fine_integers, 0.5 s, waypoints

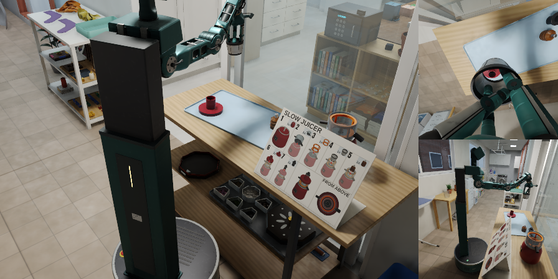R 711 -45 352, 0 0 -100, -93 -36 0, 48, tips 0 35 135, 29 17 164, -24 14 163. Base. Camera -1070 -749 1060, 75 36 -56, 43 -90 0
71116,-4475,35157,25834,-17812,-55,4801,0,3490,13534,2925,1689,16405,-2446,1412,16273,0,0,0

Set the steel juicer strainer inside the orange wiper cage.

70605,-4825,35528,25876,-17845,-1,7370,0,3521,13564,4657,2650,16357,-4073,2355,16346,-8863,1014,-2364
